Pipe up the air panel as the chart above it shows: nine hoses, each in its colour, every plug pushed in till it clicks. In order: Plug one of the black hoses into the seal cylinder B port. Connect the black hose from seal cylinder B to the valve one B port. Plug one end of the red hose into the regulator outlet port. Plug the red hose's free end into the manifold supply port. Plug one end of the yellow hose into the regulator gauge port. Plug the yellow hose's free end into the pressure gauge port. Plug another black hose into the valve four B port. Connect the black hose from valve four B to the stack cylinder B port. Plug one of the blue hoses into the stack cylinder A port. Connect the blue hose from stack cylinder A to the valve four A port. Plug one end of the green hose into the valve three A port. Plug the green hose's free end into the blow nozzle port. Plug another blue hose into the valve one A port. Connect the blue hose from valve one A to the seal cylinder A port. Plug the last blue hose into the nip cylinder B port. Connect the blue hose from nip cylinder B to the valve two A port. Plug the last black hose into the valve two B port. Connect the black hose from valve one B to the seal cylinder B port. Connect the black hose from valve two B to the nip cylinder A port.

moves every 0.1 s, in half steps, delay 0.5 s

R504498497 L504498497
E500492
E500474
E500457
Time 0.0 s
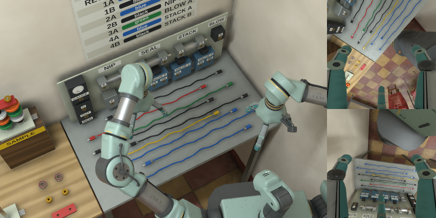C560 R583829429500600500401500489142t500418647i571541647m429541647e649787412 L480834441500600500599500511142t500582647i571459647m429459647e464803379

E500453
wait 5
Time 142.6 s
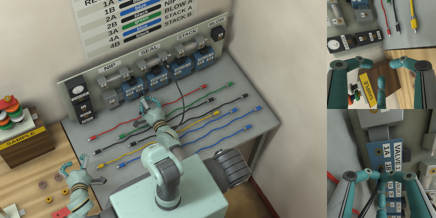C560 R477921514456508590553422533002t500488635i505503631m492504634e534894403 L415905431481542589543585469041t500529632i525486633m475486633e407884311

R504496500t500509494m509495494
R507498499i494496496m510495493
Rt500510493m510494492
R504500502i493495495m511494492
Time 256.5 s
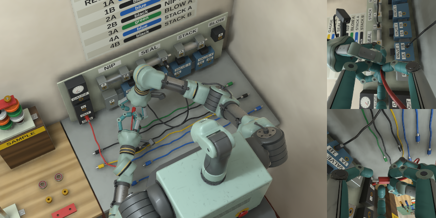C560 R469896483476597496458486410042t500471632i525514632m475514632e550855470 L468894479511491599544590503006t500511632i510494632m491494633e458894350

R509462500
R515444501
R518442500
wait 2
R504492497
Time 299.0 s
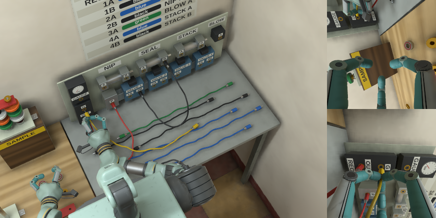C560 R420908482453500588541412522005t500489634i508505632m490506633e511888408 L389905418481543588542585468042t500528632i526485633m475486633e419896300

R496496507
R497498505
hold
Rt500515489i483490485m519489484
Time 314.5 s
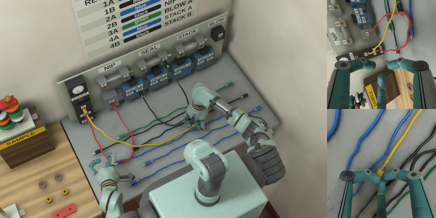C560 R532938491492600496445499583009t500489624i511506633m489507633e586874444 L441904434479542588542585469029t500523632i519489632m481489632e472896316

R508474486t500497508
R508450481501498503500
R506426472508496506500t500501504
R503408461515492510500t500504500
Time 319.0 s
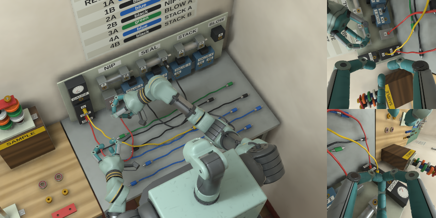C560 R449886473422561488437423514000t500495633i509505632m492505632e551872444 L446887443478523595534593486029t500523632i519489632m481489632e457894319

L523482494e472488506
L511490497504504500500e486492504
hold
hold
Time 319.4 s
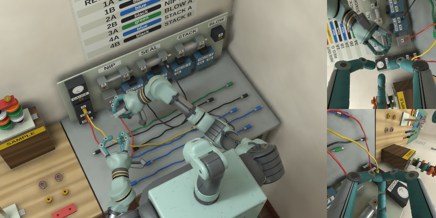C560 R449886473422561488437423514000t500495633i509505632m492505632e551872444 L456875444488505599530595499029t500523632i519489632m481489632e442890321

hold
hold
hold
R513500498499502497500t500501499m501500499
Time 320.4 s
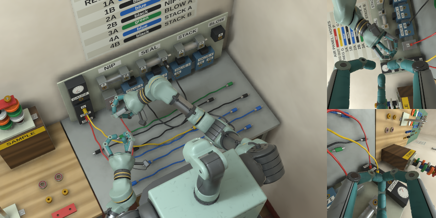C560 R450886473422562488437424515001t500495633i509505632m492506632e551872444 L459872443493500600531595502029t500523632i519489632m481489632e437887321

R621536494486534463500m499500500e574502510
R623540491484532462500t500501500m500499500e574496510
R625544487482530461500e575490513
R626548485480528460500e577486514
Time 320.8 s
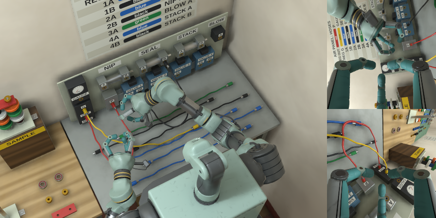C560 R460889473428569493431431524038t500472633i522513632m477515632e558873444 L459872443493500600531595502029t500523632i519489632m481489632e437887321

R628552482481526458500e575484513
R629554478480526457500e574482510
R629554478480526457500
R627554484480526457500
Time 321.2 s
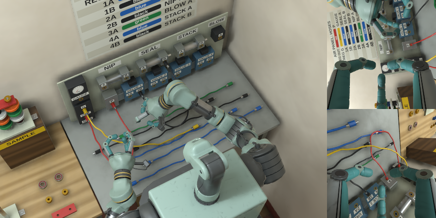C560 R477895473441581499426446540042t500470633i525514632m475515632e571874446 L460872443493500600531595502029t500523632i519489632m481489632e437887322

R622556492481526458500
R611558509481526458500
R599558530481526458500
R585558557484526458500e488480523
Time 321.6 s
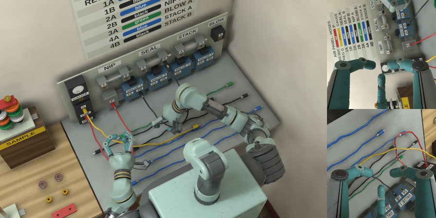C560 R501905470463593497424471558041t500471633i525514632m475514632e583872447 L460872443493500600530595502029t500523632i519489632m481489632e437887322

R572556577486526458500e464482526
R558552583488524462500e445486527
R545542578490522468500e438486526
R532532563493516476500
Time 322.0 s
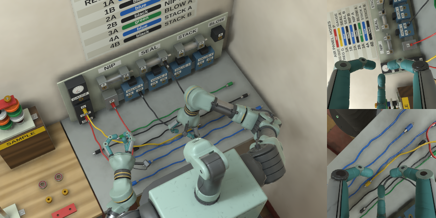C560 R520914469484598491429495570041t500471633i525514632m475514632e594868449 L460872443493500600530595502029t500523632i519489632m481489632e437887322

R524522544496512482500
R514512525
hold
R502498501501500498500
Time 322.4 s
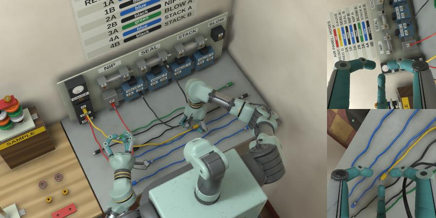C560 R533924481504598483441516579041t500471633i525514632m475514632e591865453 L460872444493500600530595502029t500523632i519489632m481489632e437887322

hold
hold
L501498498
hold
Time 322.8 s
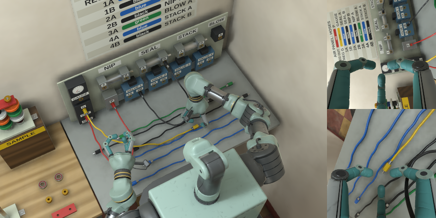C560 R537928488513597480449524582041t500471633i525514632m475514632e584863455 L460872444493500600530595502029t500523632i519489632m481489632e437887322

Rt500505500i497498500m504498500
R498502499t500512500i490494500m510495500
R495506497500502500500t500512500i490494500m510495500
R491514495t500510500i490494500m511494500
R488518493t500498499i498499499m502499499
R486522492500502500500t500501497i495497496m505497496
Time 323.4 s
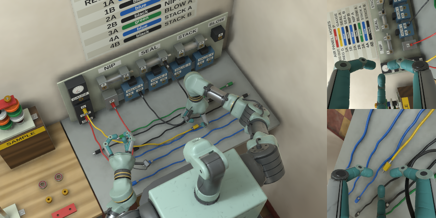C560 R537928488513597480449524582041t500471633i525514632m475514632e583863456 L460872444493500600530595502029t500523632i519489632m481489632e437887322

R486522492500502500500t500502500i497499500m503499500
R488522493500502500500t500503501
R493518496t500503501
R497516496t500502499i497498498m503498498
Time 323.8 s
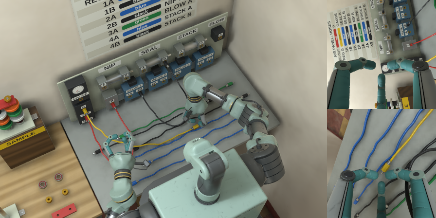C560 R536929488513597480449524583019t500483633i515509633m484509633e582864455 L460872444493500600530595502029t500523632i519489632m481489632e437887322

R499512497t500502500i500499500m500499500
R499510497i501500500
R499506497t500495501i506503501m495503501
R501504498i505503501m495503501
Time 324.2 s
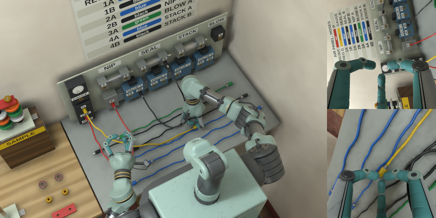C560 R533933488513597479450524583012t500485632i511507632m488507632e579865454 L460872444493500600530595502029t500523632i519489632m481489632e437887322

R501504498t500496500
R500504500
R500504500
R499502502
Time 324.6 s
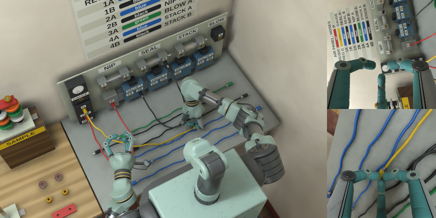C560 R533936488513597479450524583009t500487632i511506632m489506632e578866454 L460872444493500600530595502029t500523632i519489632m481489632e437887322

R499502502t500498500i502501500m498501500
R501502503
R504504502
R506506501
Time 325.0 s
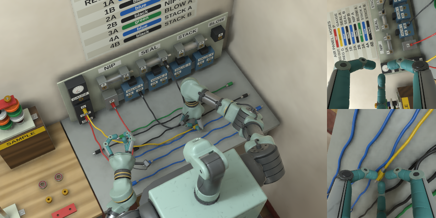C560 R533937488513597479450524583019t500482633i515509633m485509633e577867453 L460872444493500600530595502029t500523632i519489632m481489632e437887322

R507506499
R507506499
R505504498
R503504499
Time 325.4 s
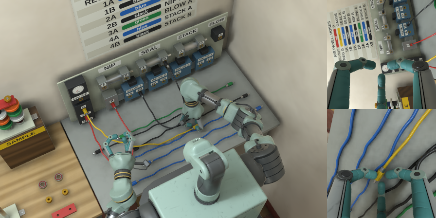C560 R533938488513597479450524583022t500481632i516509633m483510633e576867453 L460872444493500600530595502029t500523632i519489632m481489632e437887322

R502504496i496498500m504498500
hold
R504504493i496498500m504498500
Ri500501500m504498500
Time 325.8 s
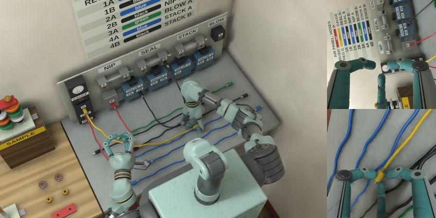C560 R534939489513597479450524583024t500480632i517510633m483510633e576867453 L460872443493500600530595502029t500523632i519489632m481489632e437887322

R506502492m504498500
Ri500500501m500500501
Rt500504498i495497498m504498497
Rt500508496i490494495m508495494
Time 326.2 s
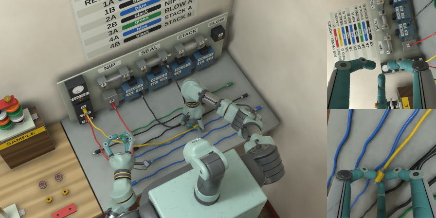C560 R534939489513597480450524583019t500480632i515508632m486508632e576867453 L460872443493500600530595502029t500523632i519489632m481489632e437887322

R503500495t500510495i488493492m511493492
R506490494t500510495
R508476489t500510495i492493493
R515456481t500509496i494493495m506494495
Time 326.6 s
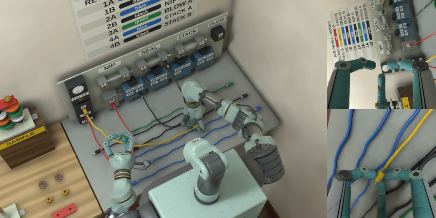C560 R534940488512597480450524583018t500480633i514508632m489507632e577867453 L460872444493500600530595502029t500523632i519489632m481489632e437887322

R518442475t500507497i496494497m504495497
R518442475t500508497
R516450479t500509496i495494495m505494496
R509468487t500508496i495494495m505494496
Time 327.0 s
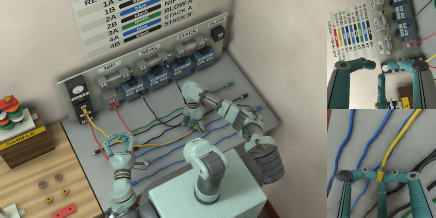C560 R534940488513597479450524583010t500482632i508508630m493507630e577867453 L460872444493500600530595502029t500523632i519489632m481489632e437887322

R504482493t500508496
hold
hold
hold
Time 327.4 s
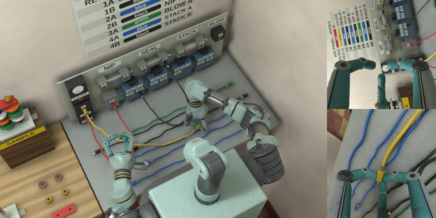C560 R537932484513597480450524583010t500482633i508508631m493507630e584866453 L460872443493500600530595502029t500523632i519489632m481489632e437887322

hold
hold
hold
hold
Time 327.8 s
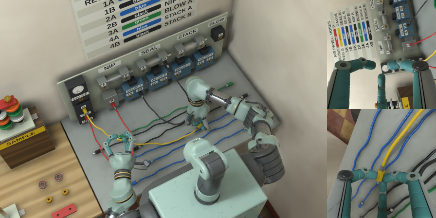C560 R538929484513597479450524583010t500482633i508508631m493507630e587864454 L460872444493500600530595502029t500523632i519489632m481489632e437887322

R498490495504500502500
R498482492507498504500 L499498497
R495468484513494509500 L497498496502500501500
R492456477520490513500
R489442469527488517500e554502483
R483430464533486522500
R477422463534482525500
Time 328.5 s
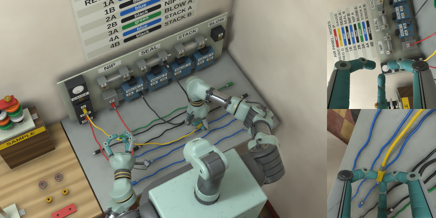C560 R537928483512597480450524583010t500482633i508508631m493507630e587864454 L460872444493500600530595502029t500523632i519489632m481489632e437887322

R468420463535480528500
R450426467530476529500
R433434473526474532500
R410444482519472533500e474524489
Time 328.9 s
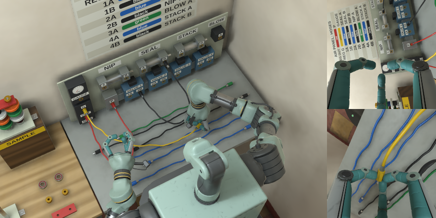C560 R536922481506599492445510583010t500482633i508508631m493507630e593864453 L459872443493500600530595502029t500523632i519489632m481489632e437887321

R393450488515468535500e454530489
R379454492511466535500e437532491
R373458496508464536500e429530494
R368460498505462537500e421526494
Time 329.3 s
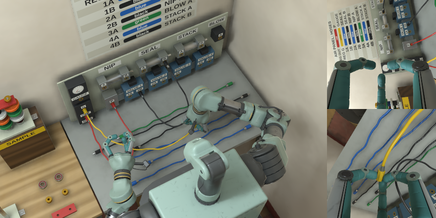C560 R530910476491599510436486576010t500482633i508508631m493507630e601864450 L459872443493500600530595503029t500523632i519489632m481489632e437887321

R367460499505462537500e419524495 L502496496
R365460498507462538500 L502496496
R367462499507462538500
R365462498507462538500
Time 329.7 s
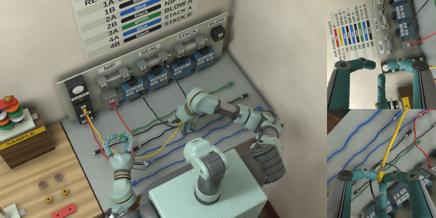C560 R515903474473595515429469564010t500482633i508508631m493507630e596868449 L459872443493500600530595503029t500523632i519489632m481489632e437887321

R367462499505464537500t500509495i494493494m506493495
R368460500505464537500t500510494i492492493m507492494e404502492
R374464499506464535500t500511494i491491492m508491493
R387468499505468532500
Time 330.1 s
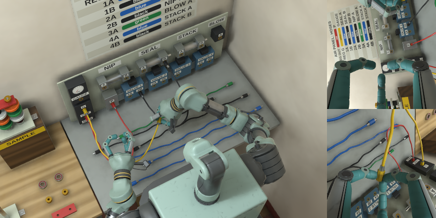C560 R490896474449586509425451545010t500482633i508508631m493508630e583872448 L459872443493500600530595502029t500523632i519489632m481489632e437887321

R405472499506474528500t500510495i493493494m506493495
R428478498502480522500t500511494i492492492m507492494
R451482499503486515500t500509496i495494495m504493496
R473488499
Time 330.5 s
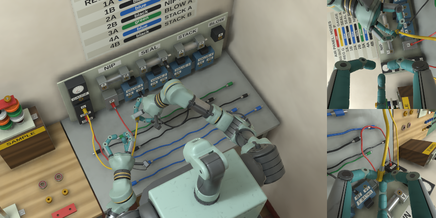C560 R471891474434575500428437530010t500482633i508508631m493507630e569873447 L459872443493500600530595502029t500523632i519489632m481489632e437887321

hold
R498496499
hold
hold
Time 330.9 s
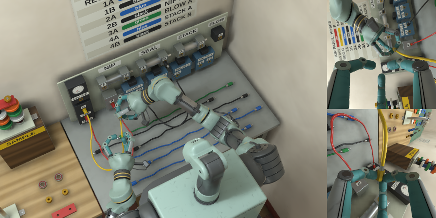C560 R452886474423563490436425517010t500482633i507508631m494507631e556871447 L459872443493500600530595503029t500523632i519489632m481489632e437887321

hold
hold
R503498499
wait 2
L501508507503498495500
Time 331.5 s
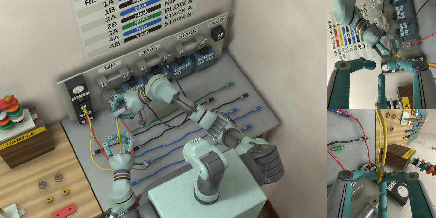C560 R449885474422561488438423515010t500482633i507508632m494507631e553871446 L459872443493500600530595503029t500523632i519489632m481489632e437887321

L497520519504494488500
L492542536508490477500
L487556550512486468500
L482562563513484466500
L480558571511486472500
L480540576506490480500e564520571
L481522578
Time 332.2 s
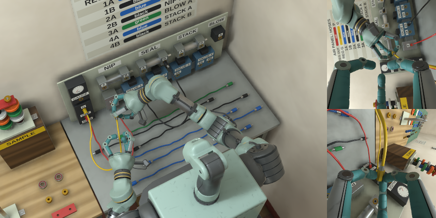C560 R449885474422561488438423515010t500482633i507508632m494507631e553871446 L459874445491499600533594504029t500523632i519489632m481489632e439888321

L483506570
L486498560
L491496543
L497496528
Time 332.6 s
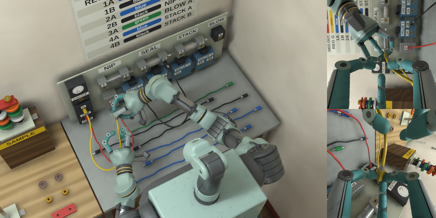C560 R450885474422561488438423515010t500482633i507508632m494507631e553871446 L455884455483494598548587514029t500523632i519489632m481489632e457895326

Ri495493494
hold
hold
Lt500495500i497502500m503502500
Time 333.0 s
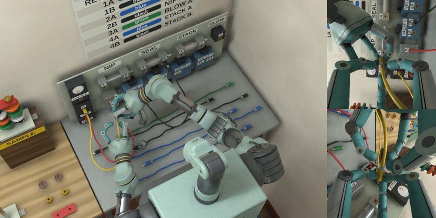C560 R450885474422561488438423515010t500482633i507508632m494507631e553870446 L453886465481494598551585515029t500523632i519489632m481489632e460896337

Lt500494500i496502500m504502500
Li496502500
Lt500496500i496502500m504502500
Lt500497500i496503500m504502500
Lt500497500i496503500m504502500
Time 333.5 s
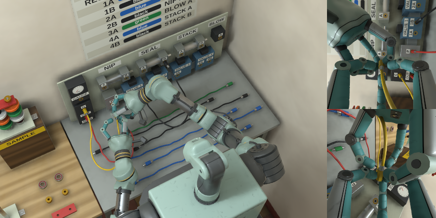C560 R450885474422561488438423515010t500482633i507508632m494507631e553871446 L452885469481494598551585515029t500523632i519489632m481489632e460896341

Lt500496500i496503500m504502500
Lt500496500i495502500m504502500
Lt500496500i495502500m504502500
Lt500501500i495502500m504503500
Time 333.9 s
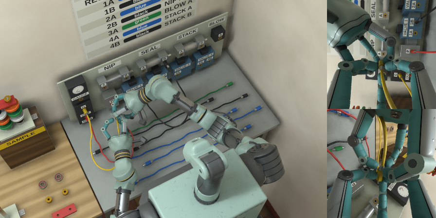C560 R450885474422561488438423515010t500482633i507508632m494507631e553871446 L452885469481494598551585515019t500517632i515491633m485491632e460896341

Lt500500499i499501499m501501499
Lt500494495i492505492m508505493
Rt500509495i495492494m503492496 Lt500486491i484509485m516509486
Lt500483488i479512480m521512481
